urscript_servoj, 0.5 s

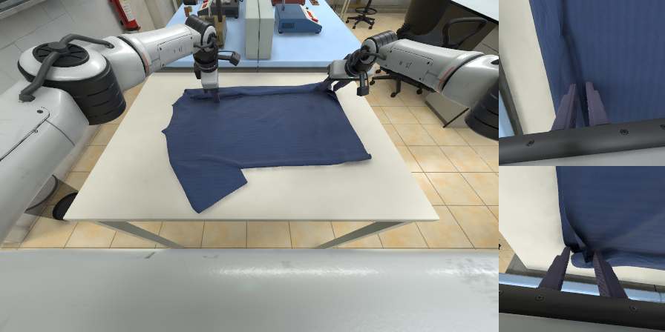R joints 89 29 -103 43 -92 43 -161, 782 -327 835, 61 0 -79, 0 100 0, 44. L joints 91 2 -105 29 -89 65 -54, 733 132 824, 37 4 -93, -92 -10 -38, 17. Torso joints 274. Base. Head 0 57. Camera 140 0 1230, 55 0 -84, 0 -100 0
servoj([1.5514, 0.5045, -1.8050, 0.7440, -1.6047, 0.7554, -2.8092]) # right
rq_move(168) # right
servoj([1.5801, 0.0407, -1.8399, 0.5125, -1.5567, 1.1295, -0.9473]) # left
rq_move(222) # left
set_torso([0.274])
set_base([0.000, 0.000, 0.0000])
set_head([-0.0002, 0.9927])

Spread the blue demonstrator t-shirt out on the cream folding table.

rq_move(220) # right
servoj([1.5679, 0.0173, -1.8343, 0.4603, -1.5509, 1.1276, -0.9767]) # left
rq_move(241) # left
